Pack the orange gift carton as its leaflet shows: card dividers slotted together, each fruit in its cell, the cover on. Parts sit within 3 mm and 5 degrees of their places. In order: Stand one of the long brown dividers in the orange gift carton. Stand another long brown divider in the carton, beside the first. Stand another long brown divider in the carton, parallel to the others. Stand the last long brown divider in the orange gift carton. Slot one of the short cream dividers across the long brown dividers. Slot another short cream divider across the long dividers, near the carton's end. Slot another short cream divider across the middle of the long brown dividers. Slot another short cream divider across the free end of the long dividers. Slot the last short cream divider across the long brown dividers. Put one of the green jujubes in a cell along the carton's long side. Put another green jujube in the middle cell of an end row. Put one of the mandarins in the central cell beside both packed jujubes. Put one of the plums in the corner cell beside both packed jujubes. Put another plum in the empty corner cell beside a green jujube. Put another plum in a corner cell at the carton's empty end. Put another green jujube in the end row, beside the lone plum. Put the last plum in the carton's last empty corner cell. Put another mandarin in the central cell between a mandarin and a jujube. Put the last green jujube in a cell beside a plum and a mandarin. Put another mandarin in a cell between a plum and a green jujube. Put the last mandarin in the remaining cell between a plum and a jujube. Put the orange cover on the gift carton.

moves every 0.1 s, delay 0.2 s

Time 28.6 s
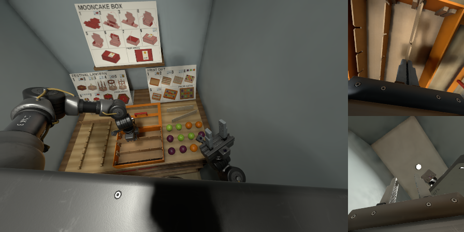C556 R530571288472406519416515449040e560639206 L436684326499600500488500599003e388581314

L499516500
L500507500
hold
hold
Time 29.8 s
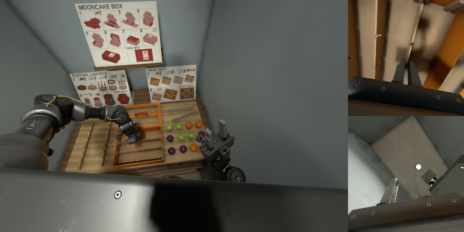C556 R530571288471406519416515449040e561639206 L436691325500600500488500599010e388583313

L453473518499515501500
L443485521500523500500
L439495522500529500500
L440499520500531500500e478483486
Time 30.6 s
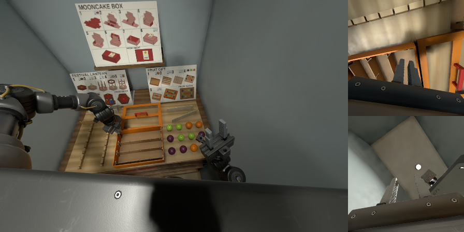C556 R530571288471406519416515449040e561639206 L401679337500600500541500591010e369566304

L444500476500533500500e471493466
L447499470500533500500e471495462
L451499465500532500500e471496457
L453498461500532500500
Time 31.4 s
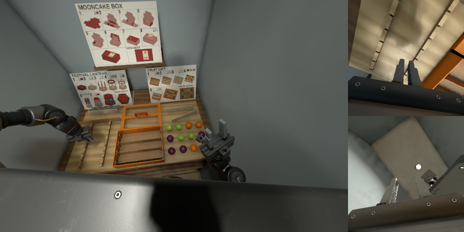C556 R530571288471406519416515449040e561639206 L361678316500600500596500528010e349560275

L462499452500533500500
L462499452500533500500
L461498452500530500500
L459498449500526500500
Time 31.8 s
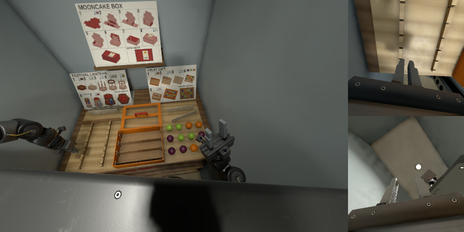C556 R530571288471406519416515449040e561639206 L344677295500600500598500480010e344557259

L462498453500519500500
L469499461500511500500
L480499476
L490500488500501500500
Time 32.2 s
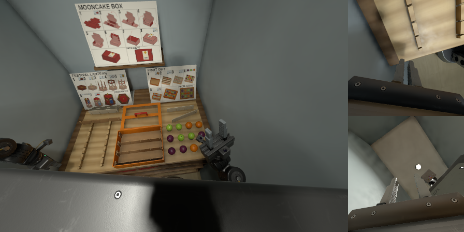C556 R530571288471406519416515449040e561639206 L331677279500600500589500455010e341554246

hold
hold
hold
hold
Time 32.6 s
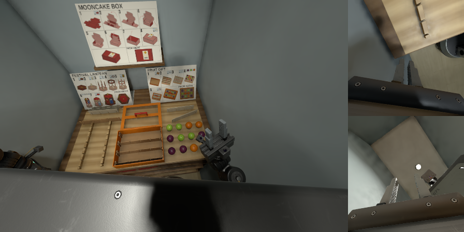C556 R530571288471406519416515449040e561639206 L327677274500600500588500453010e341553244

B500500496
B499500488
B498500479
L501499502 B497500470
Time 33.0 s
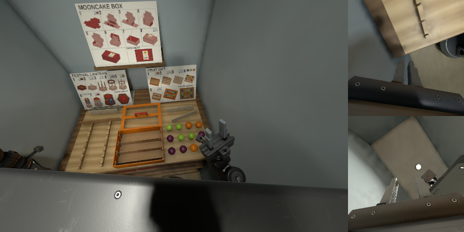C556 R530571288471406519416515449040e561639206 L327677274500600500588500453010e341553245

B496500462
L501499501 B496500454
L501499500 B495500447
R501500500 B495500440
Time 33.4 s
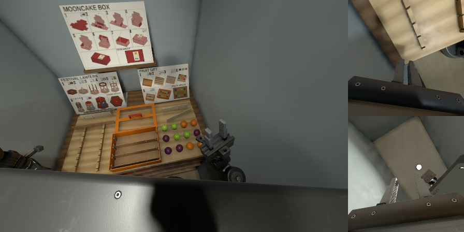C556 R530571288471406519416515449040e560639205 L327677275500600500588500453010e342553247

L501500501 B494500434
B494500429
B493501425
R501499499 L500499500500501500500 B492501420
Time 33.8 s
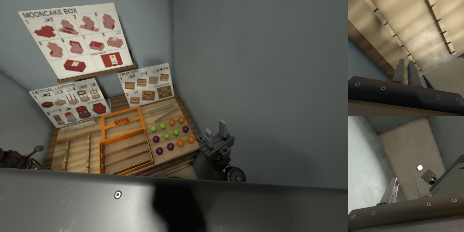C556 R530571288471406519416515449040e561639206 L327677275500600500588500453010e341553245

B492501416
R501500499 B492501415
L501500501 B493501415
B492501415
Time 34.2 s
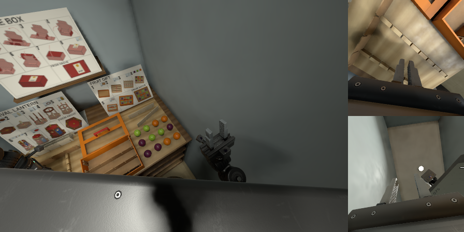C556 R530570288471406519416515449040e560639204 L327676275500600500588500452010e342553249

B492501415
B492501416
B493501418
L500499499 B493501421
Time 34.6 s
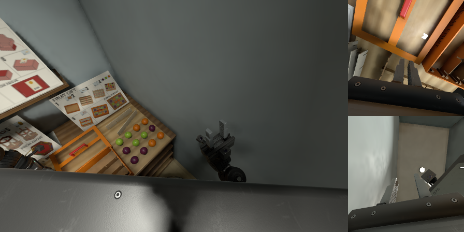C556 R530571288471406519416515449040e560639203 L327677275500600500588500452010e342554249

B494501428
B494501431
B495501438
L500500499 B495501444
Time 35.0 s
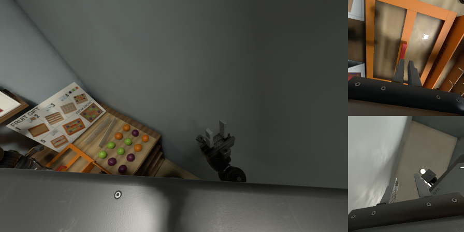C556 R530571288471406519416515449040e560639204 L327676275500600500588500452010e342553248

B496501451
B496501459
L500500499 B497501468
R499500500 B498501476
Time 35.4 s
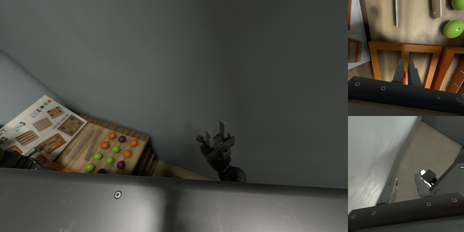C556 R530571288471406519416515449040e561639205 L327676275500600500588500452010e341553247

L499500498500499500500 B499501484
R499500501 L499500498
B495501493
B486501487
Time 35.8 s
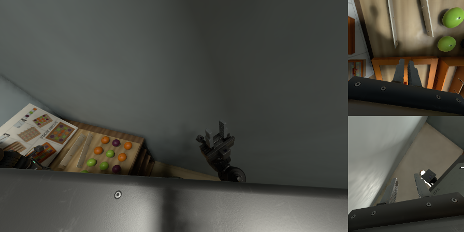C556 R530571288471406519416515449040e561639206 L327676275500600500588500453010e341553245

B473501476
L501498498 B462501471
R501498494 L501498497 B451502463
B444502455
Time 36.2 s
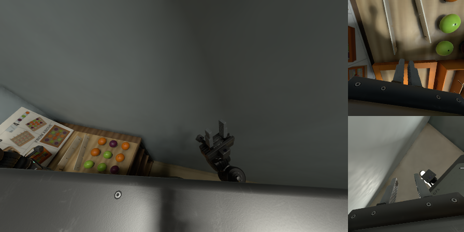C556 R530571288471406520416515449040e561639204 L327677274500600499588500453010e341553243

R500499497 B438503448
B434503444
L500501502 B432503440
R500500499 B432503441
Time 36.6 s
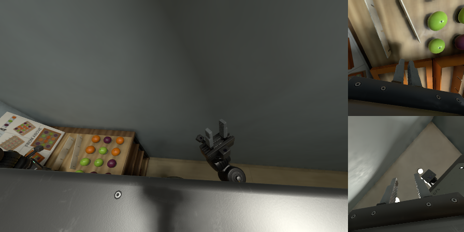C556 R530570288471406519416515449040e560639201 L327676275500600500588500453010e341553245

B435503442
L500500500 B439503445
B446502451
B454501460
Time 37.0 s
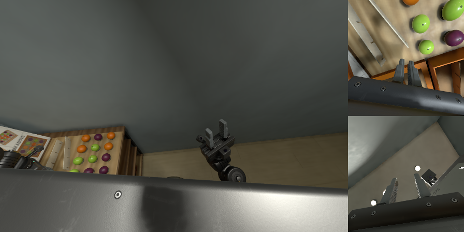C556 R530571288471406519416515449040e560639202 L327676275500600500588500453010e341554246

L499501501 B464501469
B475500477
R500500503 B487500488
R500501504 L499501501 B496500497
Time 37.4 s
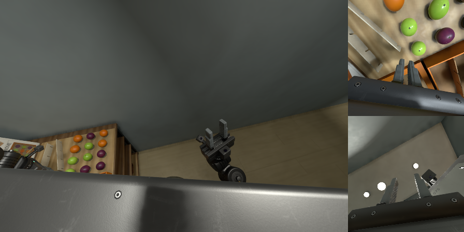C556 R530570288471406519416515449040e561639207 L327676275500600500588500453010e341554246

B500500501
L500501501 B501500504
B501500507
B501500510
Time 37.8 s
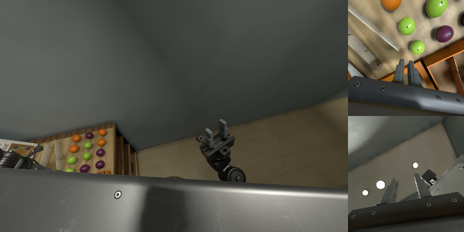C556 R530571288471406519416515449040e561639206 L327677274500600500588500453010e341553244

B500500513
R500500500 B500500515
B500500517
B500500517
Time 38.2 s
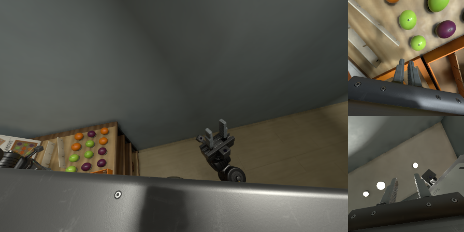C556 R530571288471406519416515449040e561639207 L327677274500600500588500453010e341553244

B500500517
B500500516
B500500514
B500500512
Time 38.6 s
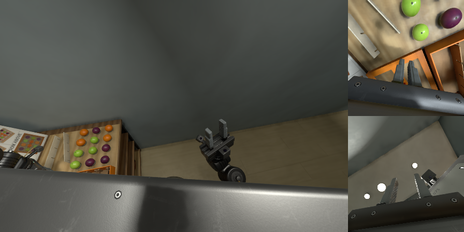C556 R530571288471406519416515449040e561639206 L327677274500600500588500453010e341553244

B500500509
B500500507
hold
hold
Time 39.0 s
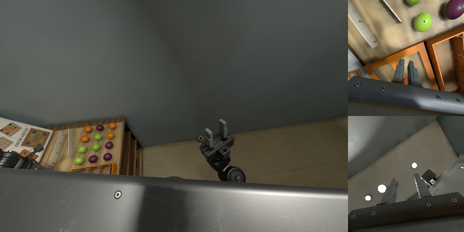C556 R530571288471406519416515449040e561639206 L327677274500600500588500453010e341553244

hold
hold
hold
hold
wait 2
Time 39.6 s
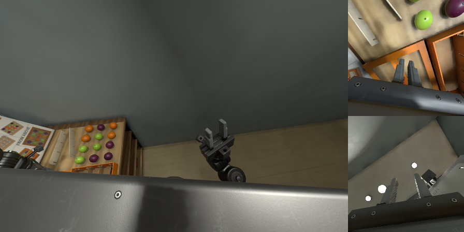C556 R530571288471406519416515449040e561639206 L327677274500600500588500453010e341553244

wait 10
B502500500
B511500500
B525500500
B535500499
B535500498
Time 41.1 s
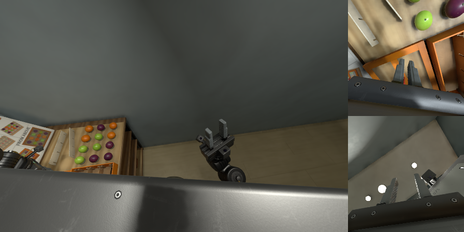C556 R530570289471406519416515449040e561639209 L327676275500600501588500453010e341554247

B524500498
B509500502
B500500512
B499500527
